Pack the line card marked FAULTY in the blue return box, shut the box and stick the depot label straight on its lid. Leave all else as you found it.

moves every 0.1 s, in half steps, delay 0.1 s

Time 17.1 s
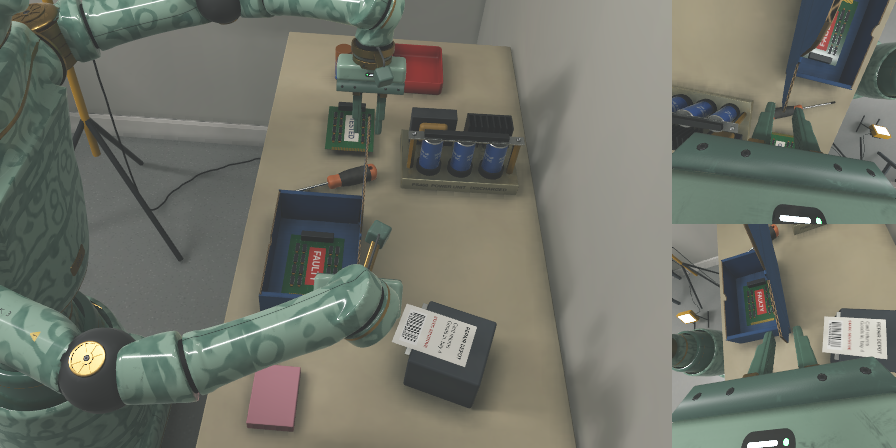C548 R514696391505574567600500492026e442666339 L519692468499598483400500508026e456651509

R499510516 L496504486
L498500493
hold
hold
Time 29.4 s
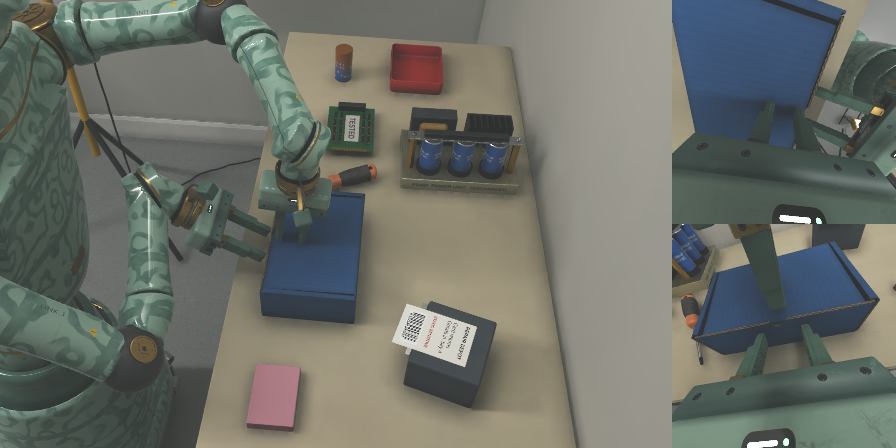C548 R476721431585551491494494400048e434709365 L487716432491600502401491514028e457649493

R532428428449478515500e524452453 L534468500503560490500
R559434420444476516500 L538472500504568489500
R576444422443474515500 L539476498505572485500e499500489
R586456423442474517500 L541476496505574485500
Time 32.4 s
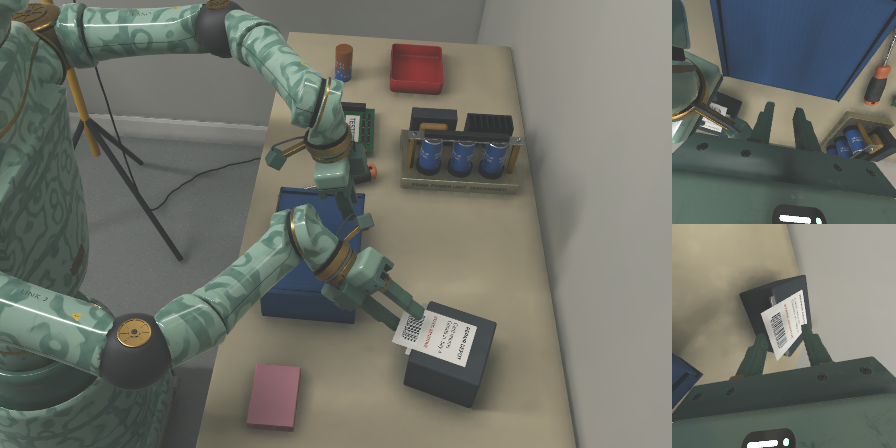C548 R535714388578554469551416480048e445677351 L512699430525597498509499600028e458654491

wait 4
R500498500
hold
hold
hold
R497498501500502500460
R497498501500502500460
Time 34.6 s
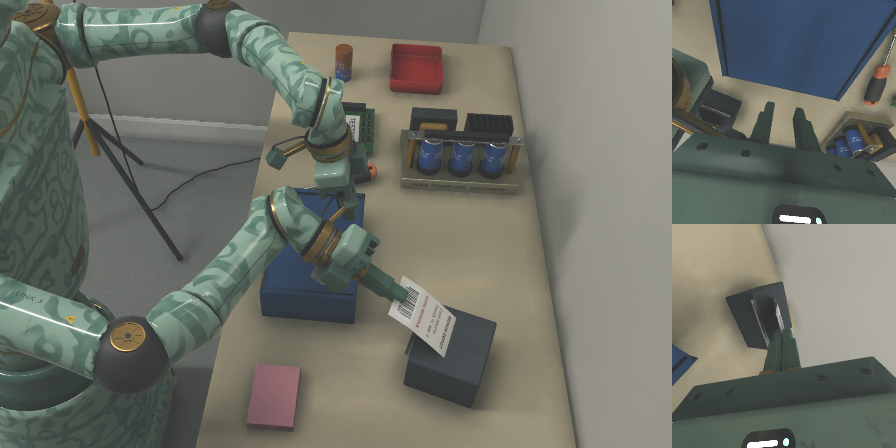C548 R529699392586541469539409486000e444674347 L512699430525597498510499600028e458654491

R418476564495484488500
R414492577497484489500
R417506589499484491500e503530528
R421514596499484491500e508534547 L499500502
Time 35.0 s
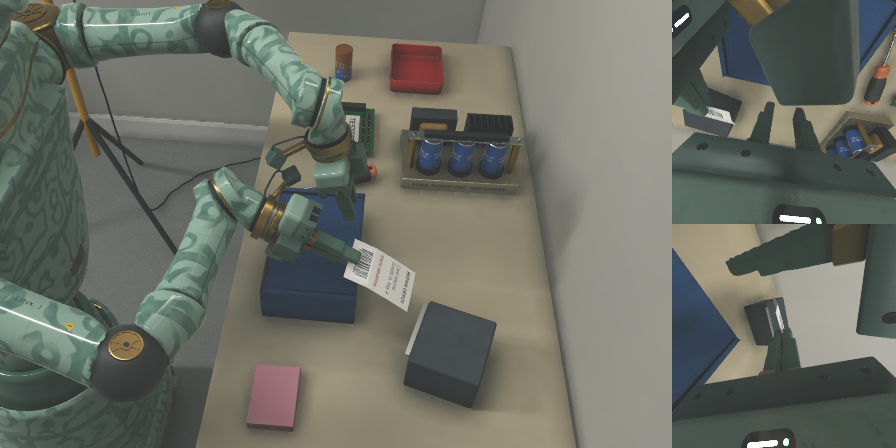C548 R512697405592534478532406491000e443677347 L512699430525597498509499600028e458654491

R428516599497486491500e508540559
R434518599496486492500e506540567
R445514585498488493500
R462508559499492496500
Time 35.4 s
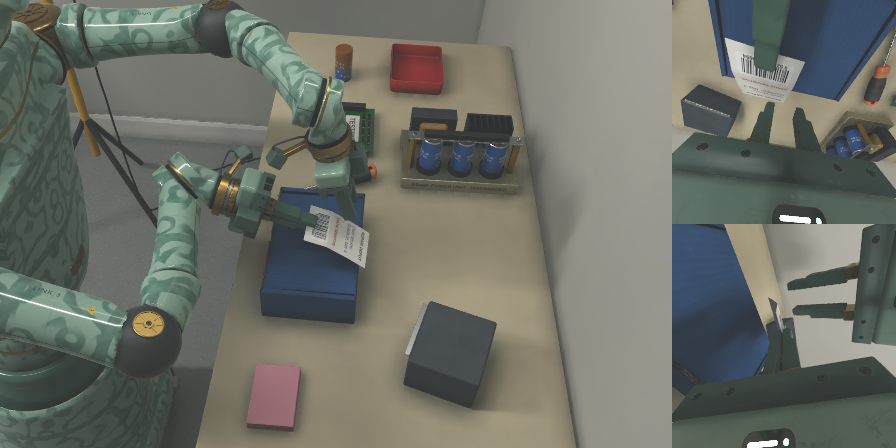C548 R496700428596527489527404497000e445687362 L512699431525597498509499600028e458654491

R479506533501494498500
R492502512
hold
R500498500
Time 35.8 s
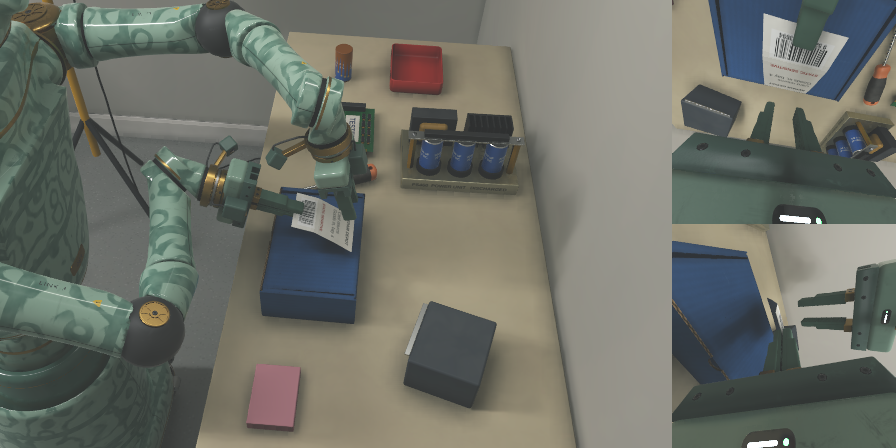C548 R493701432596526491526403497000e444689365 L512699431525597498510499600028e458654491

hold
R497504501 L498504499
R493514502 L498512499
R491526503 L500522500
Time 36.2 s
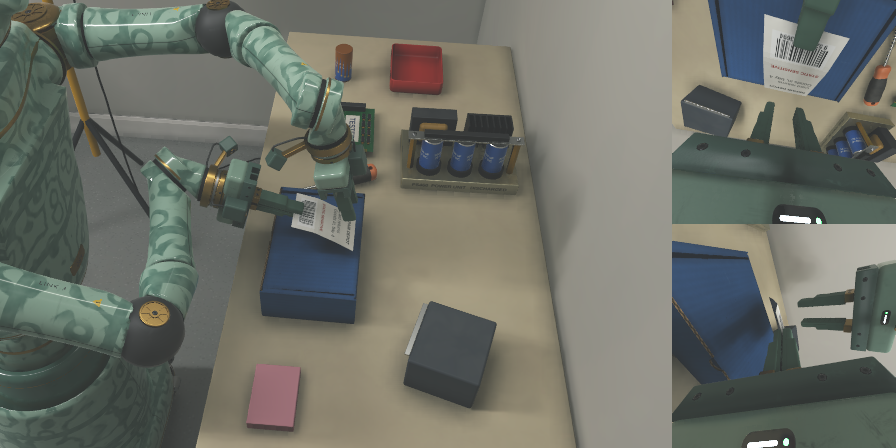C548 R492703433596526491526403497000e444689365 L512701430525597498509500600028e458655492

R486536504 L499530502
R486538504e494516504 L497536501
R486536504e494512504 L500538500
R489528503 L500542500
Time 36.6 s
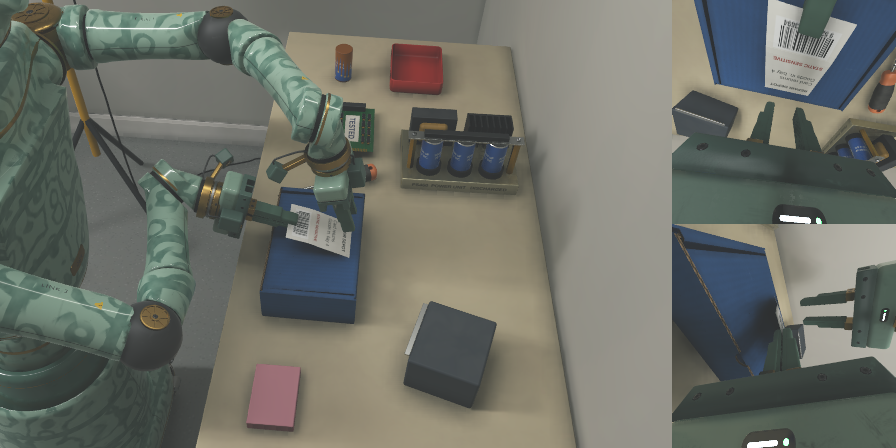C548 R490711433596526491526403497000e442693366 L512708431525597498510499600028e458660492

R491520501 L498546499
R494512500 L499542502
L499534502
L498524499e499508504
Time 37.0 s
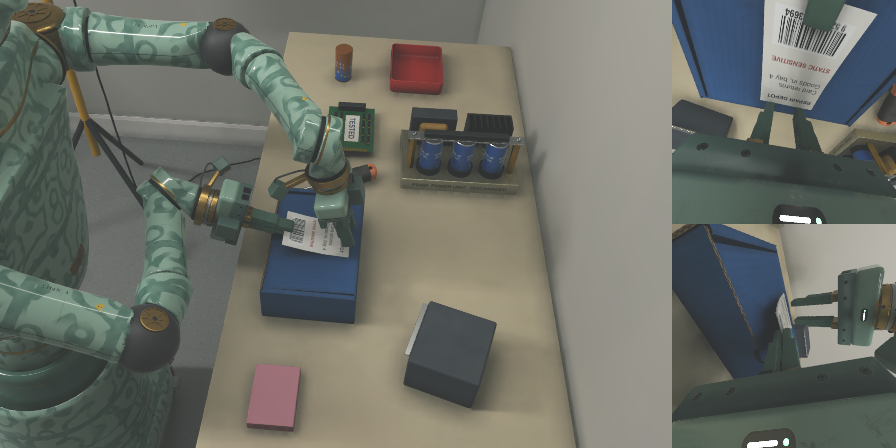C548 R489714434596526491526403497000e442695367 L512717431525597498509499600028e458664492

L498514499
L500508500
hold
hold
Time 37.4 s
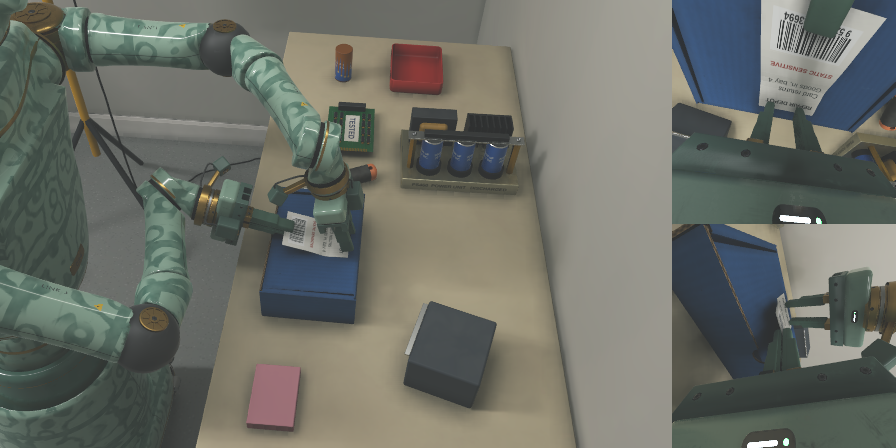C548 R489714433596526491526403498000e442695367 L512719431525597498509500600028e458665492

R497500501500500500512
R496500501 L500506500
R494498500 L500504500
R491498501
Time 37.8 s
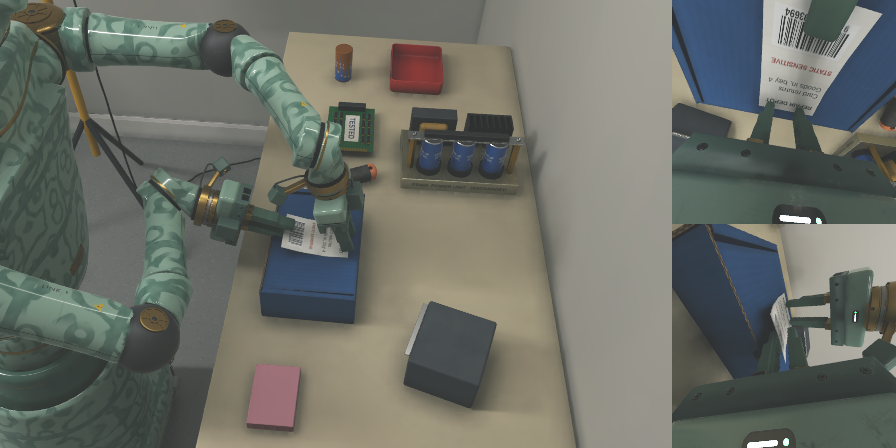C548 R488714433596526491526403498012e442695367 L512719431525597498509500600028e458665492

R480496504
R469498505 L500508500
R456506505
R450514505e479540508
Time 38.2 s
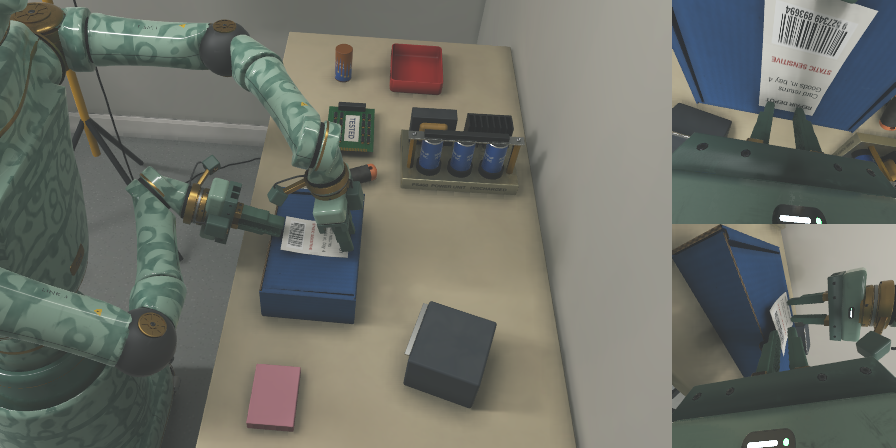C548 R481714434596526491526403498012e439701368 L512719431525597498510500600028e458665492

R468530502
R489542501
R504532499
R509518499 L499508502
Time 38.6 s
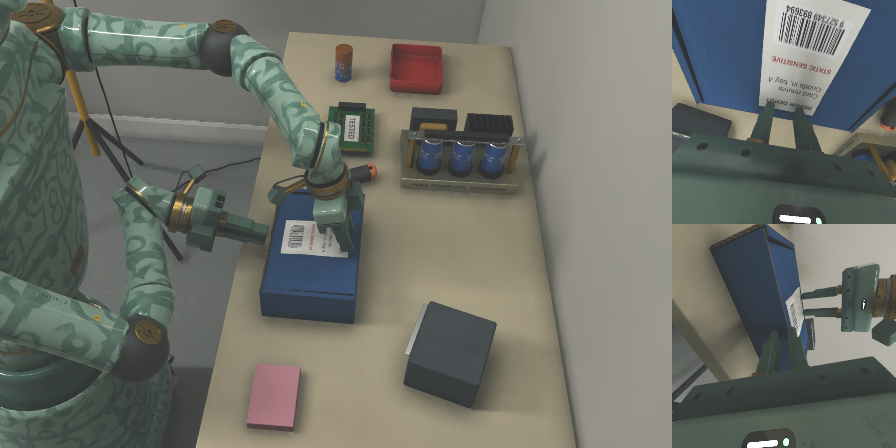C548 R477721435596526491526403498012e436705368 L512719431525597498510500600028e458665492

R507508498 L489508503
L473508504
L456510505
L446510506
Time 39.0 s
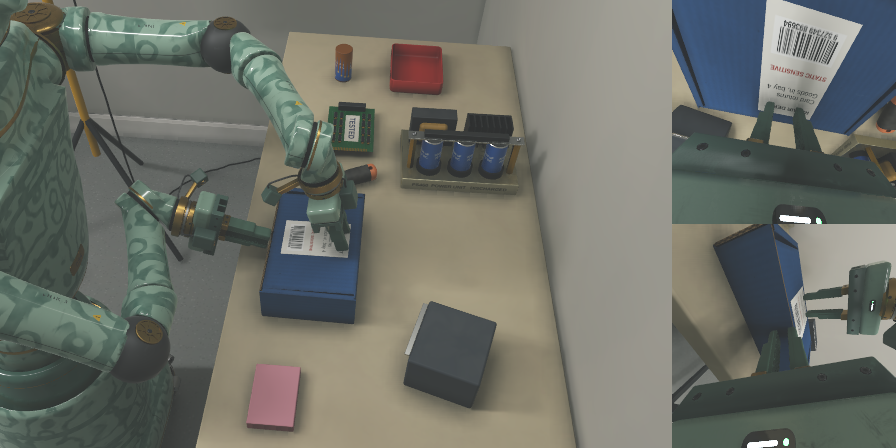C548 R478722435596525491525403498013e437705368 L507719431527596498509500600028e458665496

L439510506
L437510507501500504500
L437510507
L441510508
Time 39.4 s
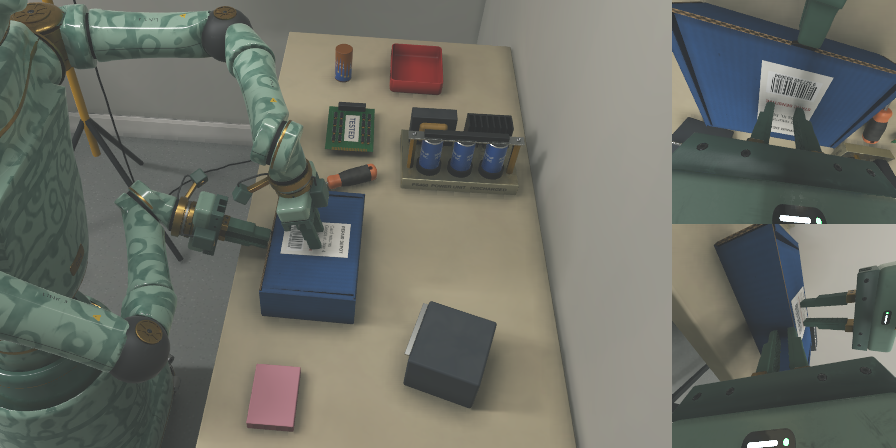C548 R478722434596526491526403498012e437705368 L495719432527596498509500600028e458663502

L446510506
L450508505
R500500500 L463500503
R498500499 L476488503
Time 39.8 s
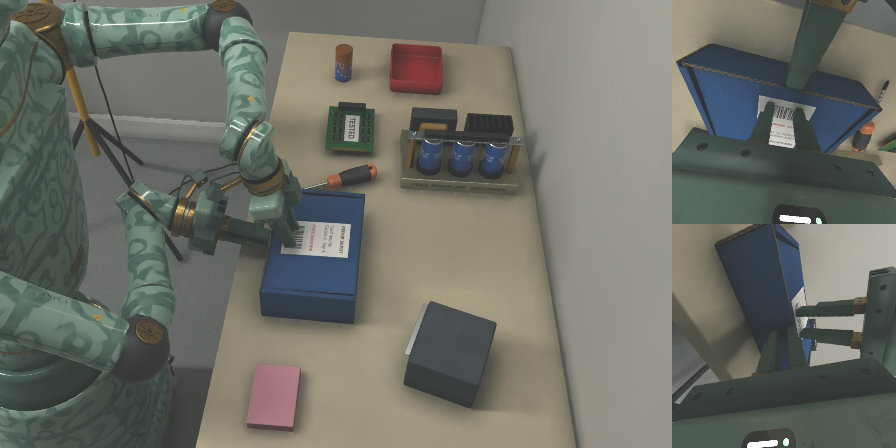C548 R478723435596526491526403498012e436705368 L486720433526596498509500600028e457662505

R491498501 L489478501
R487498502 L496476501
L496484501
L498494499
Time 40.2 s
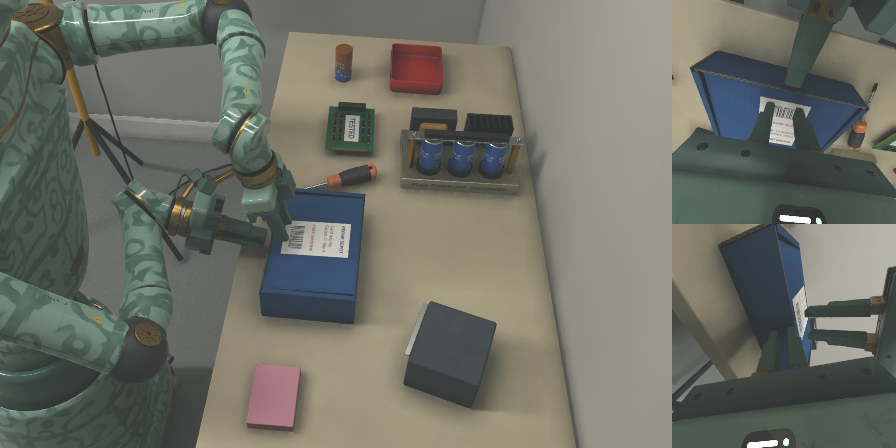C548 R476723435596526491526403498012e436706368 L484716433526597498509500600028e457659506

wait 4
L500500500
hold
hold
R493488489500500500538 L499478502500500500540
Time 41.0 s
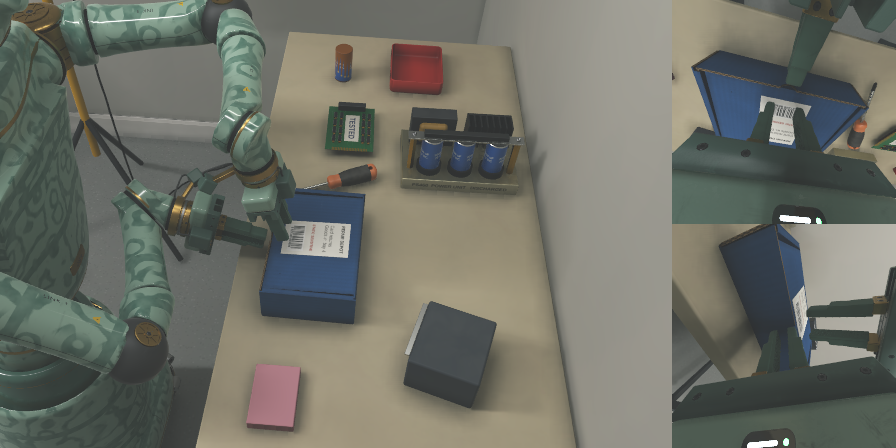C548 R476722435596526491526403498012e435706369 L484716433525597498509500600028e457659506

R487474477 L501456504500500500540
R484454463e498498468 L501436515500500500526
R487434456e498494461 L503424530
R491422451e494498460 L504424547
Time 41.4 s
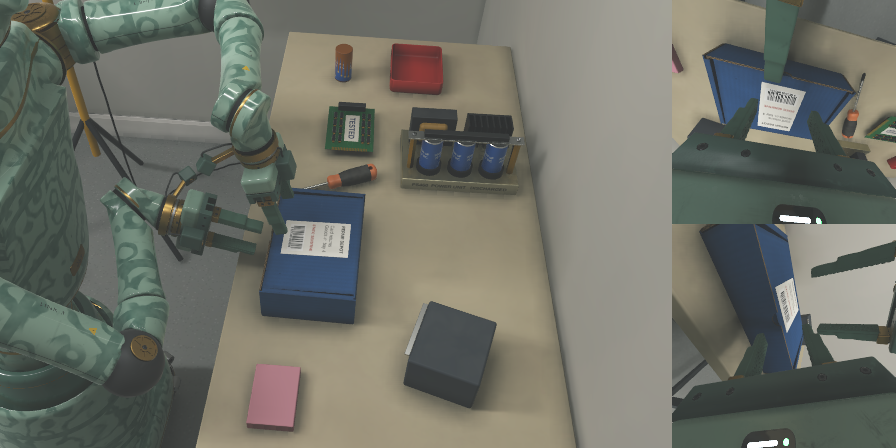C548 R474713427596526491526404498050e435706362 L485703437525597498509500600070e456651509

R491422451e488508467 L503430556
R492434460e484518478 L505444550
R493452468e483520488 L503460537
R497474482e489514496 L500480519
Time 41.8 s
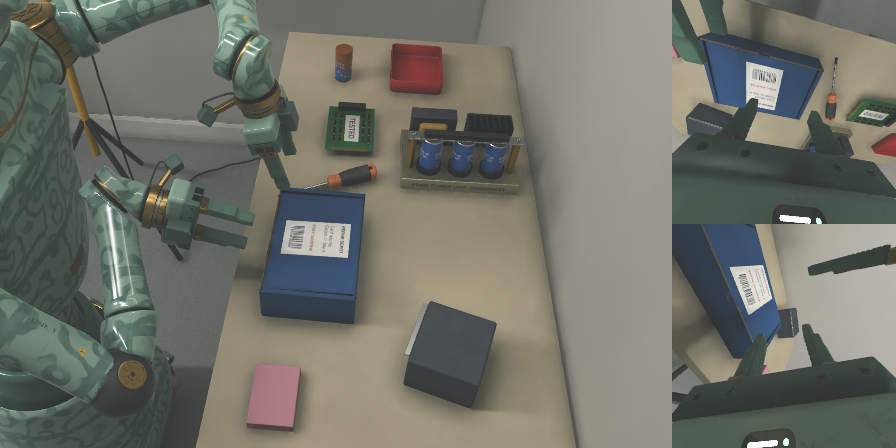C548 R472699418596527492526404498050e432709356 L486690447525597498509500600070e452644518

hold
L500500500
hold
hold
